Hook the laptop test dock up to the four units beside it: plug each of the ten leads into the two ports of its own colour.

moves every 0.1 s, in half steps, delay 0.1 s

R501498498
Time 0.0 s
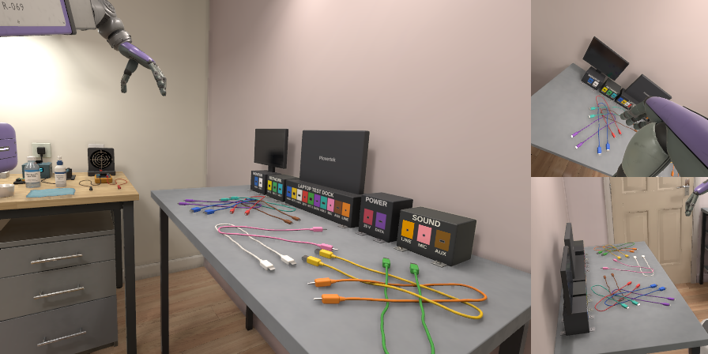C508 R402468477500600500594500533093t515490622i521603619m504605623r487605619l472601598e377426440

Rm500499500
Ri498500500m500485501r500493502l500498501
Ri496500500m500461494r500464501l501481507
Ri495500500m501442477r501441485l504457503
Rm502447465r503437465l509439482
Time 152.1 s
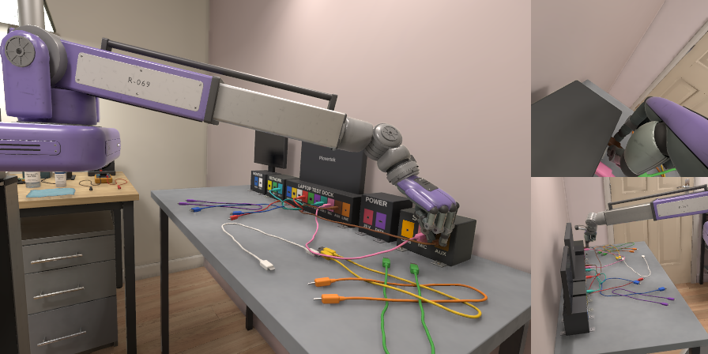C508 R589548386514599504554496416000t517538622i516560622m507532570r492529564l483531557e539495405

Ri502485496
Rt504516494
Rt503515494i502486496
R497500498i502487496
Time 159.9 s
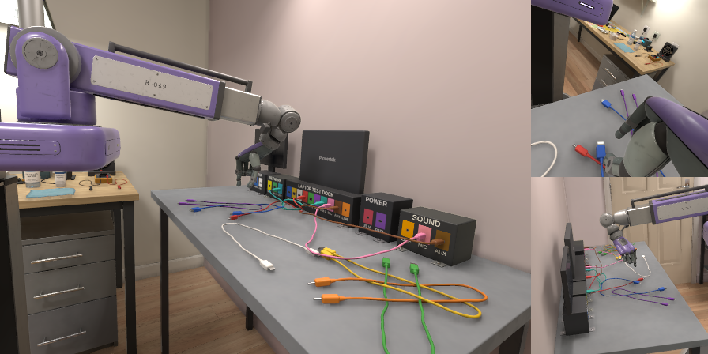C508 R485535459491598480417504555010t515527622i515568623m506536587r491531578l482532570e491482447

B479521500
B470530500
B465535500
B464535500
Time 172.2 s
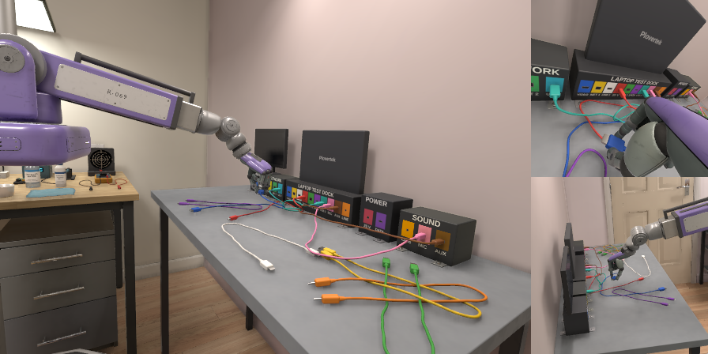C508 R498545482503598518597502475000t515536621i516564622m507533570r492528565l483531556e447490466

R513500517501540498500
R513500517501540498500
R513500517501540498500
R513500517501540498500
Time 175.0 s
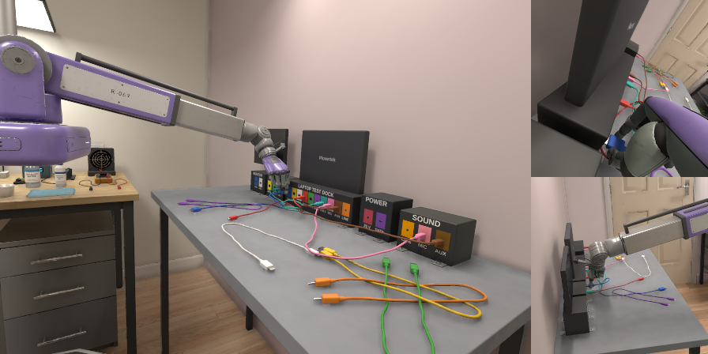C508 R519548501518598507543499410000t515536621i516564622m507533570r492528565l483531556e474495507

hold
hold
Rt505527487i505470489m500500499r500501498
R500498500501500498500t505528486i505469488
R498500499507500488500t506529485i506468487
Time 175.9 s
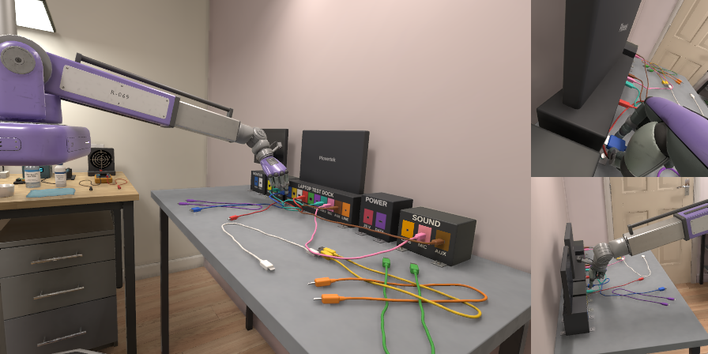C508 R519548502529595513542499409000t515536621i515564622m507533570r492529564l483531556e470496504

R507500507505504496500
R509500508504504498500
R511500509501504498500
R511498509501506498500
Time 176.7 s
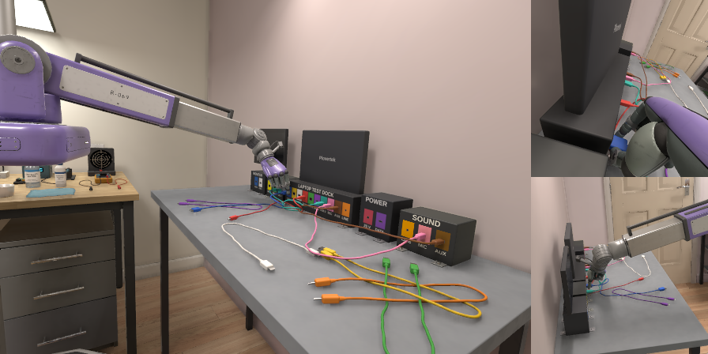C508 R521548503533593514536501407000t512538620i515565623m507533570r492529564l483531556e471497506

hold
R508500505t511525488
hold
hold
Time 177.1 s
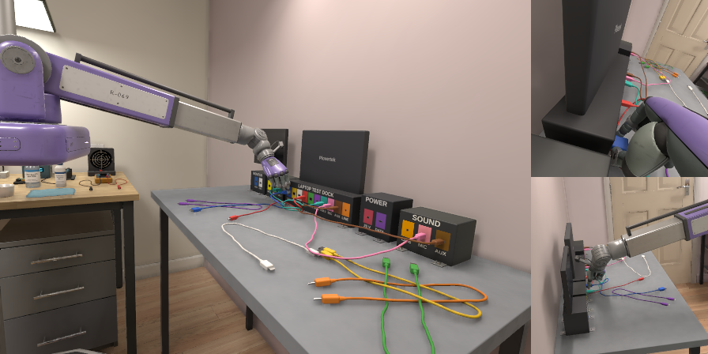C508 R521548503533593513535501406000t511539620i515566623m507533570r492529564l483531556e472497507

R510502506t512520491i505471491
Rt512516493i504475493
R503502502t506516493i504477494
R498502496t506514494i504479495
R493502493t505513495i503481495
R491500492t504512496i502482496
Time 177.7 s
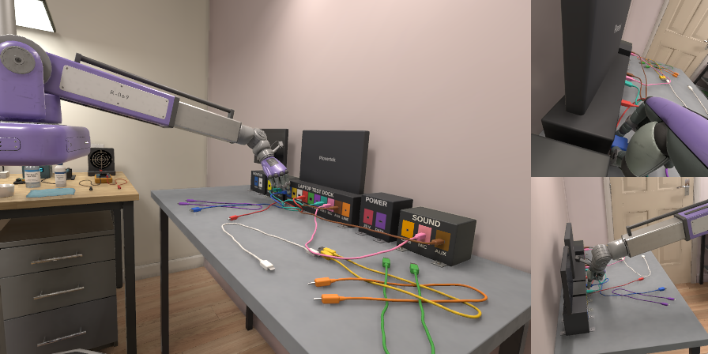C508 R521548503534593513535501406000t512539620i516567623m507533570r492529564l483531556e471497507

R493500493t503512495i501483496
Rt502512495i501484496
Rt501512495i501486497
Ri501486497
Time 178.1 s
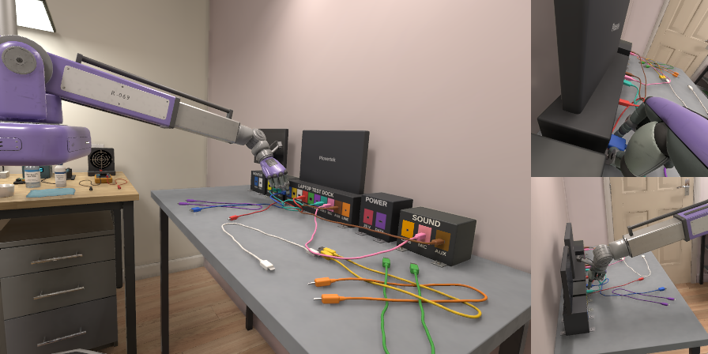C508 R520548503534593514536501407000t515537621i517565623m507533570r492529564l483531556e470497506

hold
Rt500506498i500493499r500500499
Rt500501500i500501500r500501500l500501500
R498498496t500499500r499500500l499500500
R499498497i500501500r500500499l500499500
R501498498t500499500i500501500r500499500l500499500
Ri500501500l501500500
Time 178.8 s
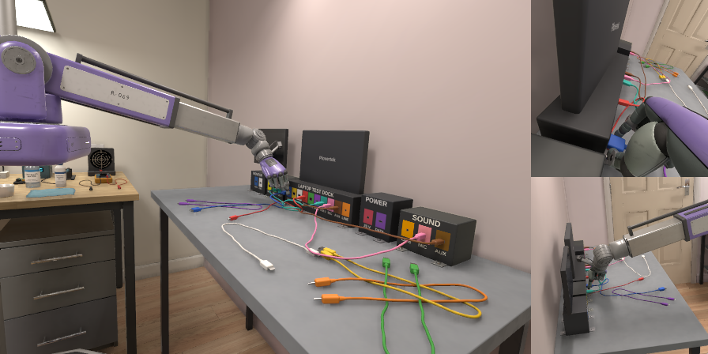C508 R520548503534593514536501407000t515535622i517567623m507533570r492529564l483531556e470497506

R493484496t500497500i500503500
R480460490
R463450479502490501500t500497500m500500502r500501501l500500502
R446458466502474501500t500495500i499500500m500500506r500501505l500500505
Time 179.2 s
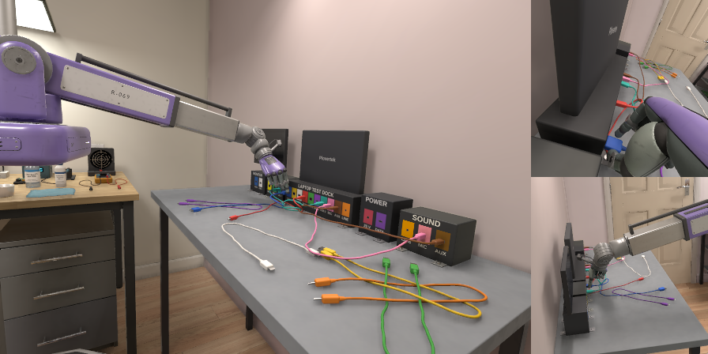C508 R518545502534593514535501406004t514533622i517569623m507533570r492528565l483531555e469494505

R446474459500458500500t501499500i499494499m499504517r499503513l499502515
R461486464499448502500t501505499i499493499m499503514r499502511l499502513
R477494469499442502500t500501501i499497500m499503510r499502508l499502510
R486498470499440502500t501500500
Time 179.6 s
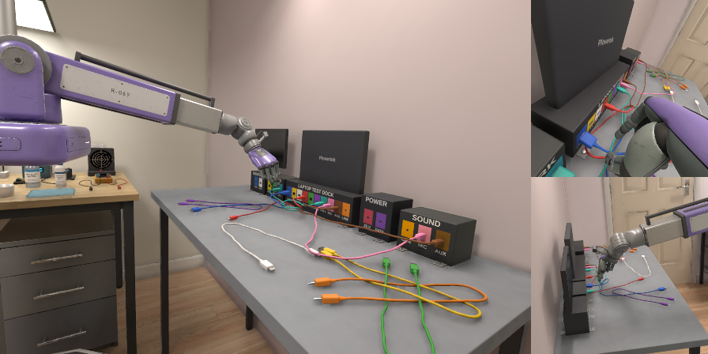C508 R509539496528593522558502418005t515531621i516565623m506535583r492530576l482532567e456489491

R487500471499442502500t501504499i501496500m500500499r500500499l501500500
R489500472499442502500t500499500i500499500m500501501r500500499l500500501
R489500472499442502500
R489500472499440502500
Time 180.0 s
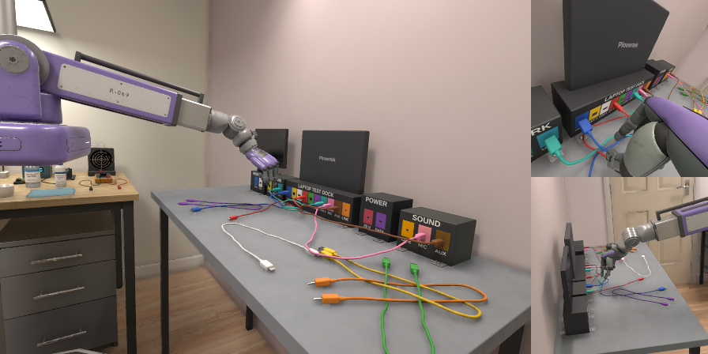C508 R506540491516594530586502449000t516534621i516563622m506536585r491531578l482532569e451488475

R488498474497442501500
R490498475498440499500
R490500475498440499500
R490500475497440501500
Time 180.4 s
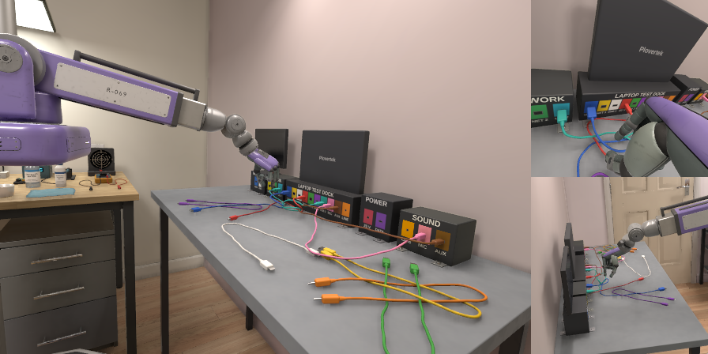C508 R503540486502595532599502487004t515531622i515564623m506537587r491531578l482532570e451488461

R489500476497440501500
R489500476498440499500
R489498476498440499500
R488498478498440499500
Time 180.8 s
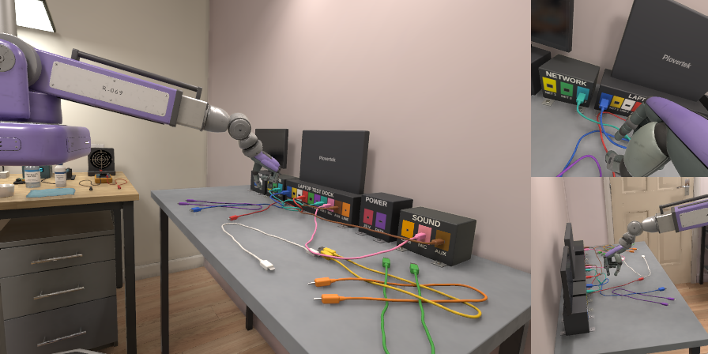C508 R500540481490595529596502528005t515531622i515564623m506537587r491531578l482532570e456488449

R488500478498440499500
R488500478498440499500
R488500478498442499500
R486502477497440498500
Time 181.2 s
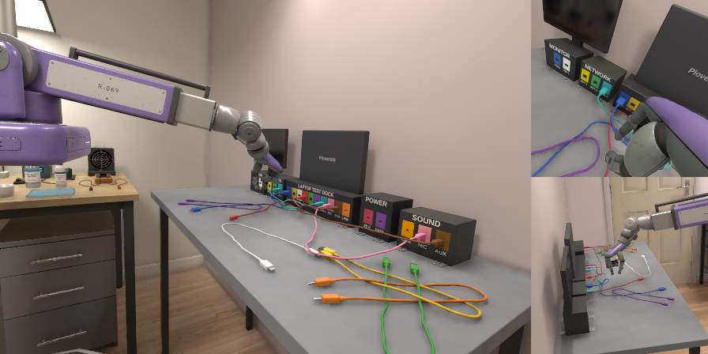C508 R498540477480596521577502564005t515531622i515564623m506537587r491531578l482532570e464488441

R486502477498440496500
R485502479497442493500
R485504479496442491500
R483504478497442489500
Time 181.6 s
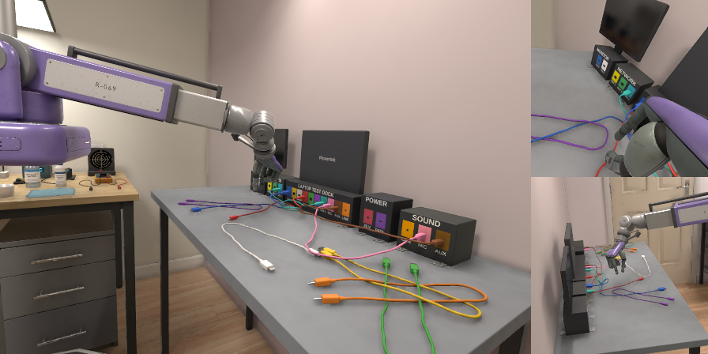C508 R495541472477597510545501589005t515531622i515564623m506537587r491531578l482532570e473488437

R485506479497442489500
R483506478496442488500
R483508478495442490500
R482510479494442491500
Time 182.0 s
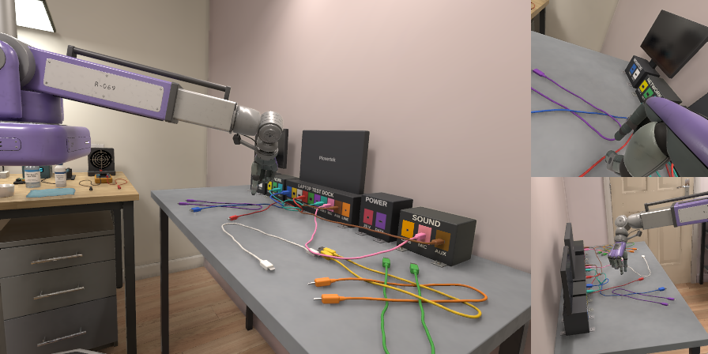C508 R492542468484599500506501600005t515531622i515564623m506537587r491531578l482532570e478488436

R485512479493442493500
R485512479493442496500
R485510479494442499500
R485512479493444503500
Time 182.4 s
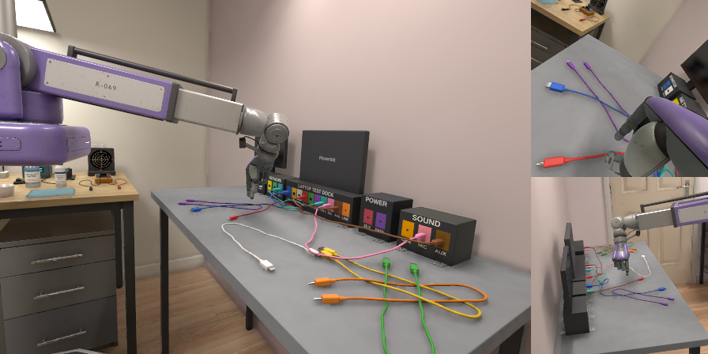C508 R489545463491599491466506594005t515531622i515564623m506537587r491531578l482532570e482489439

R487512480493446507500
R488510481494452513500
R491508485494460513500
R493506489496470510500
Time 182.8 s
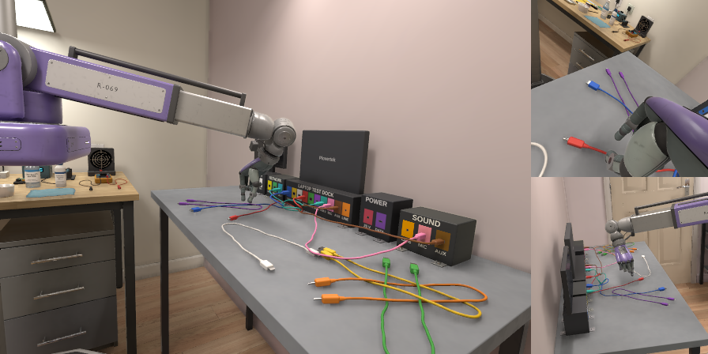C508 R486547459492598484433506574005t515531622i515564623m506537587r491531578l482532570e488492444

R495504492499482506500
R496500495499492502500
hold
R498498499500500500500
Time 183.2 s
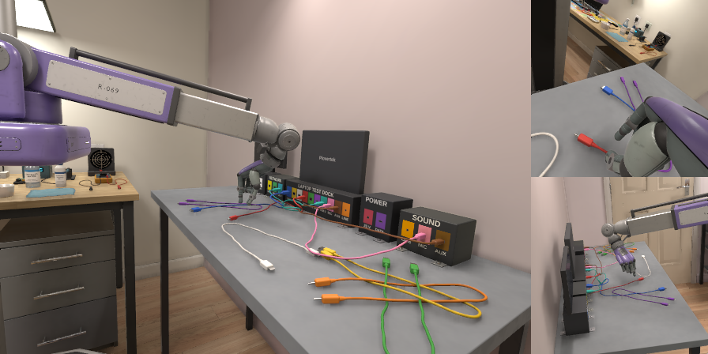C508 R485548457490598481423504563005t515531622i515564623m506537587r491531578l482532570e490494447

hold
R499500497
R490508489
R481516481500498500500
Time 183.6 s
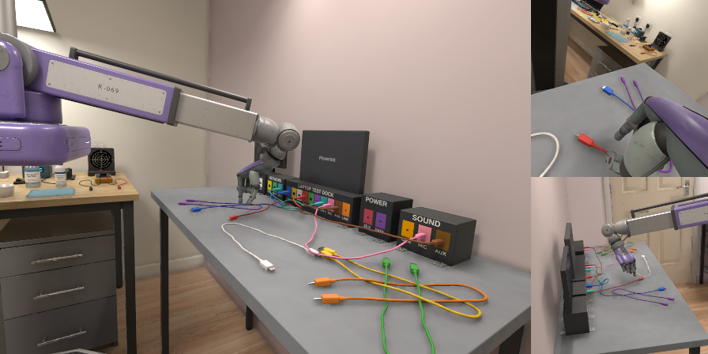C508 R485548457490598481422504563005t515531622i515564623m506537587r491531578l482532570e490494447

R475524475
R474528474500496500500
R477530476
R483528482
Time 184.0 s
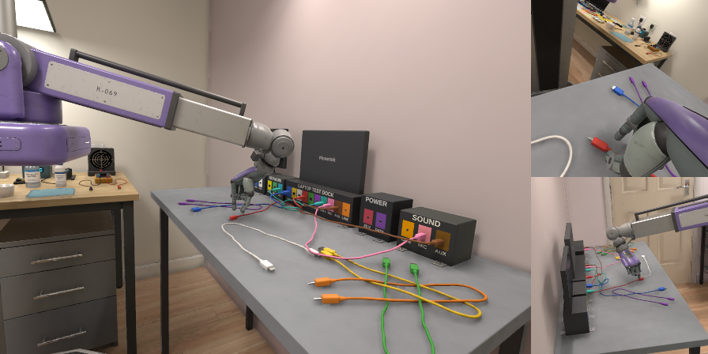C508 R481554453490598481421504562005t515531622i515564623m506537587r491531578l482532570e486498444

R490524489
R496518495
R499508497
hold
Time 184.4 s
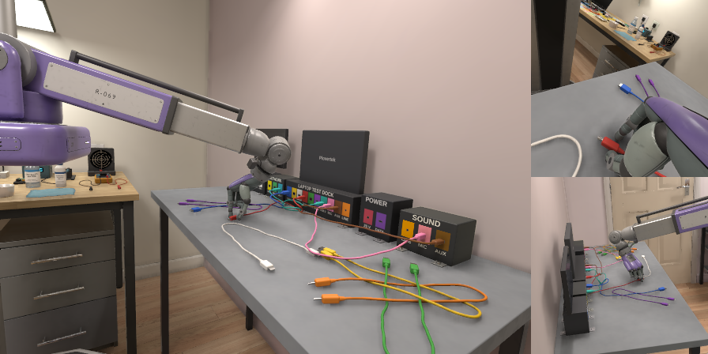C508 R479558451490598481421504561004t515531621i515564623m506537587r491531578l482532570e484502442

Rt499500501i500498500
Rt500504500i501495499
hold
Rt500504500
Rt500505500i499503500
Ri499504501
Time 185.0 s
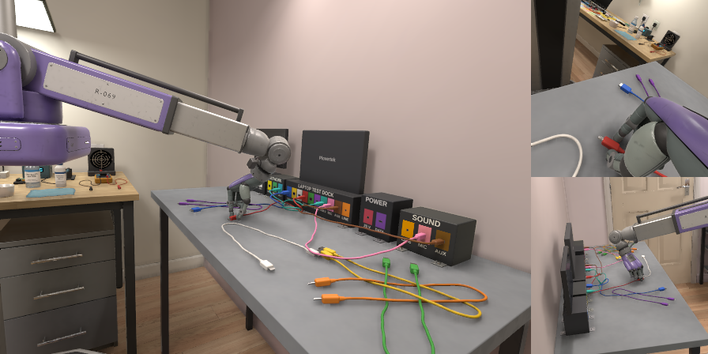C508 R479558451490598481421504561000t515533622i516560622m506537587r491531578l482532570e484502442

Rt500504500i499504501
Rt500505500i500503501
Rt500506500i500499500
Ri501496499
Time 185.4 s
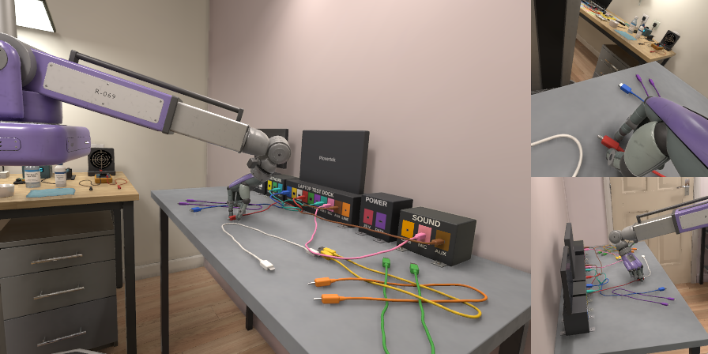C508 R479558451490598481421504561001t515535622i515564622m506537587r491531578l482532570e484502442

Rt499506499
Rt499506499i500497499
Rt500510496i500495499m500499499r500500499l501500499
Rt502519491i502485496m501498496r500499496l501499497
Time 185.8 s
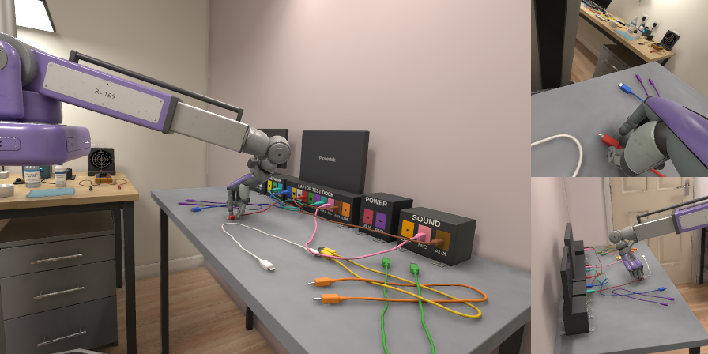C508 R479558451490598481421504561000t516538623i516562622m506537587r491531578l482532570e484502442

Rt503526486i504477492l502499496
Rt502523488i504476492m500498496r500499496l502499496
Rm500498496r500499496l502500496
Rm500498496r500499496l501500496
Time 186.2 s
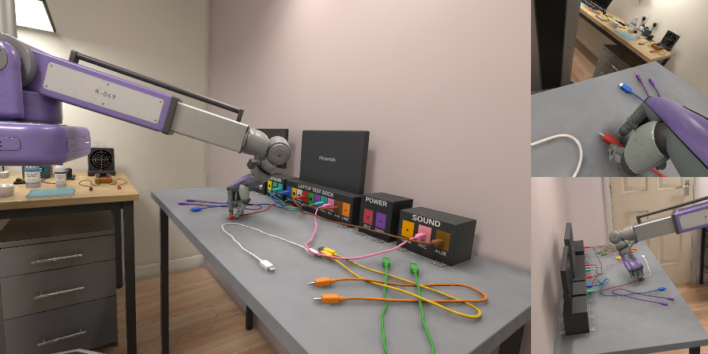C508 R479558451490598481421504561000t516541621i517562622m507536584r492530575l483531566e484502442

Ri501476491m500498496r500499496l501499496
Rm500498496r500499496l501499496
Rt503521489m500499496r500499496l501500496
Ri504477492m501499496r500499496
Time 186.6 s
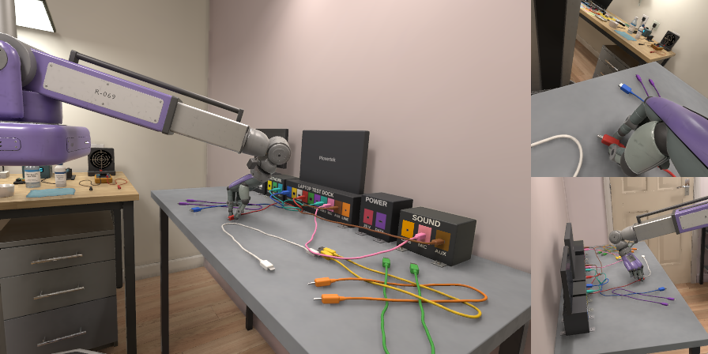C508 R479558451490598481421504561000t516541621i516561622m506534582r492529571l484530561e484502442

Rt504522489m501499496r500499496
R501494498500502500500m500499496r500500496l500501498
R502480497500506500500m500499496
R503470495501514498500t503519491i502480493m500499496r500500497
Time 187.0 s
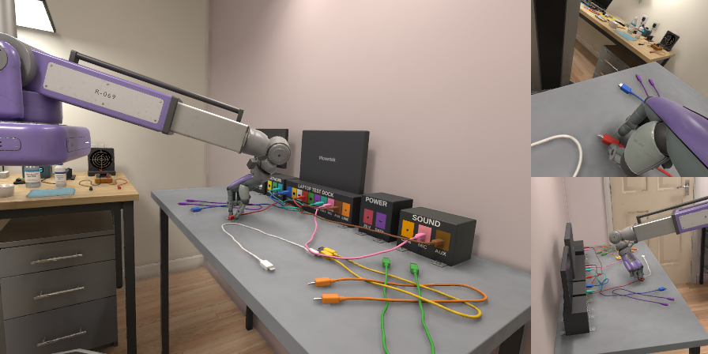C508 R479558451490598481421504562000t516541621i517561622m507534578r492528567l484531558e484502442

R507470493501524498500t502511496i500488497m500499496r500500497
R510476492502534497500t502508497i500491498m500499496
R515478491500544496500i500491498m500499496
R518480490501548494500t502510496m500500497
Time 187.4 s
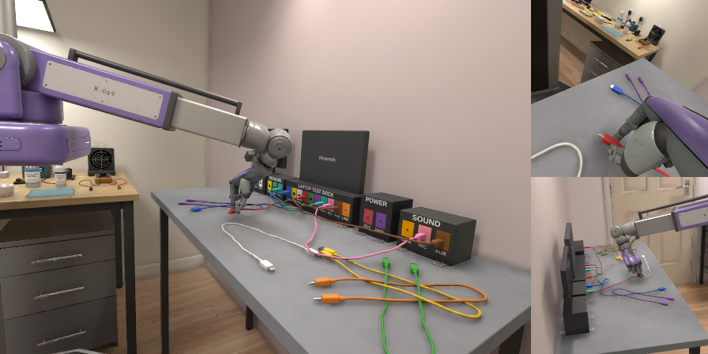C508 R480553450488598483432505573000t516540622i516561622m507532573r492528565l483531556e484497437

R518480490503550495500t501511496i501491498
R518482490503552495500t502514494i502488497
R518484490504552498500t501510496i501492498
R518486490504550498500t501511496i501491498
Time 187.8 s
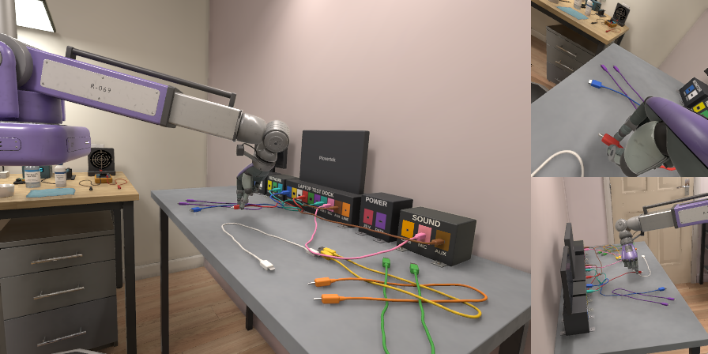C508 R484549448486598488461505592000t516539622i516561622m507532570r492528564l483531556e481493428

R519488488504550498500t502514495i502488497
R519490488503552499500t501511496i501490498
R518492490502552501500t501509496i501491498
R518492490503550502500t501512495i501489497
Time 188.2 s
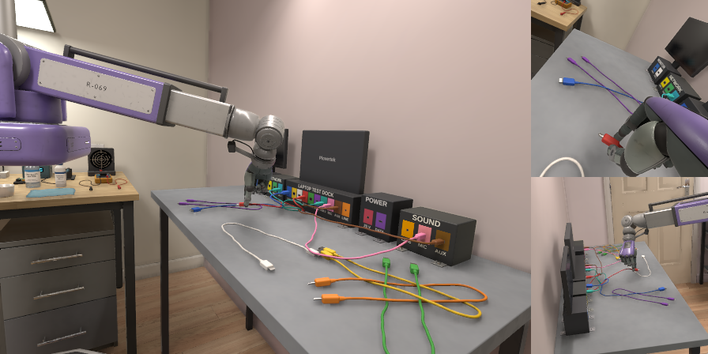C508 R488547446484599496497504600000t516539622i516561622m507532570r492528564l483531556e476491421

R520494491502550504500t502515493i502486496
R520496491502552504500t502513495i502489497
R519498493501552503500t501510496i501491498
R519498493501552503500t502512496i502488497
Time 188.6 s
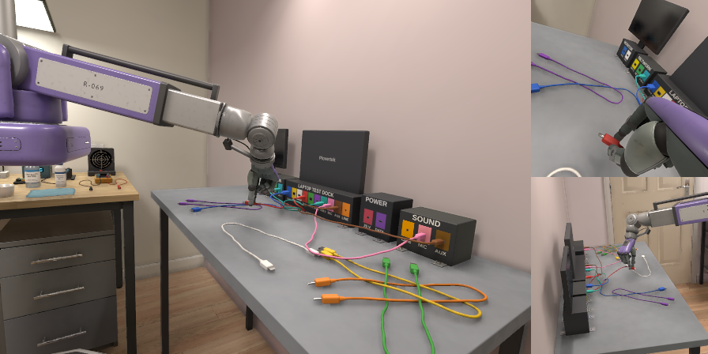C508 R492546445481598504532503595000t516540621i516561622m507532570r492528564l483531556e472491416

R519498493501550503500t502514494i502485496
R518498490500550500500t503516493i503483495
R518498490500550500500t502519491i503480494
R517498492500552500500t503521489i504478492
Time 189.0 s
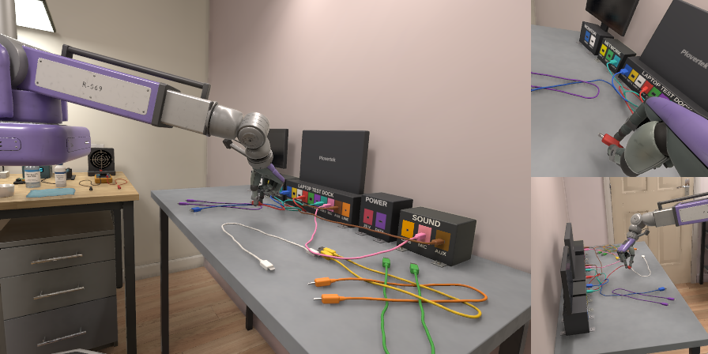C508 R496545444482598511563503577000t516540622i516561622m507532570r492528564l483531556e466491415

R519498493500552500500t503522489i504477492
R518498494500552500500
R519498493498550499500
R517498492498550499500
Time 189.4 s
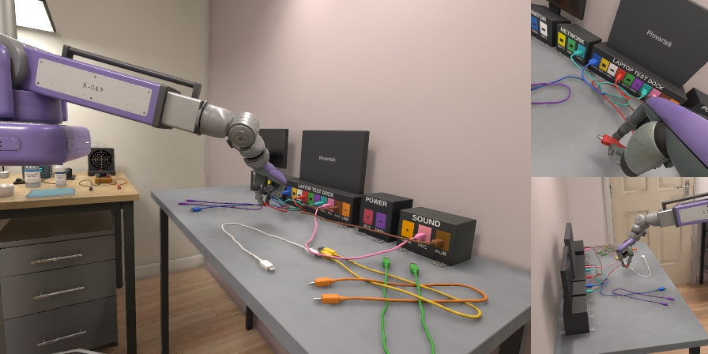C508 R500545442486598517587504550000t516540621i518561622m507532570r492528564l483531556e461490417

R517498492498552499500
R516498493500552500500
R518498494500552500500
R518498494499552497500
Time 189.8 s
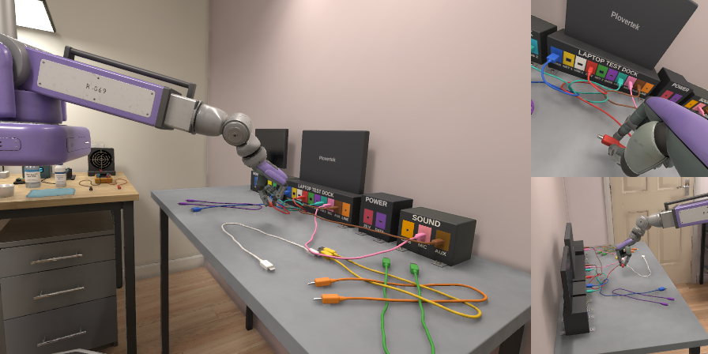C508 R504545441493598520599504516000t515541621i517561622m507532570r492528564l483531556e457490422

R518498494498552499500
R518498494500552500500t505521489
R518498494500552500500
R519498493500552500500
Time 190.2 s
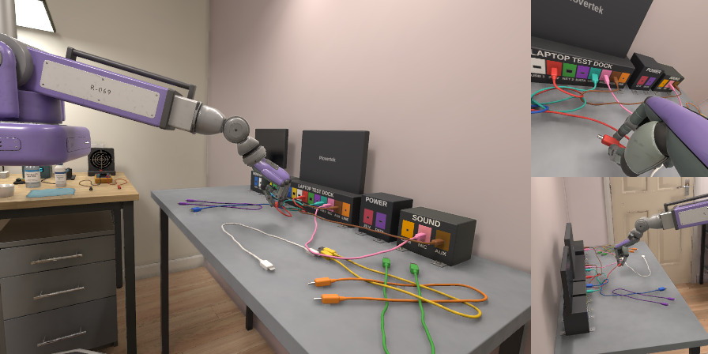C508 R508545440500598521598504480000t515541621i517561622m507532570r492528564l483531556e456490429

R520498494500552500500
R525498490498552499500
R528498485498552499500
R539498475500552500500
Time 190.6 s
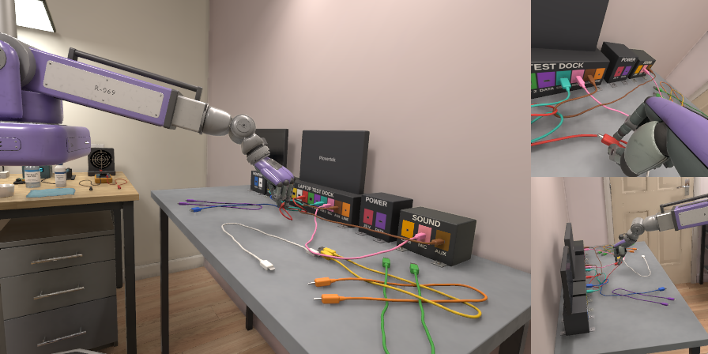C508 R513545438508598520585504447000t516541621i517561622m507532570r492528564l483531556e459490436

R552498466500554500500
R569498454500552500500
R584496441500552500500
R600498430500548500500t504520490i503476491
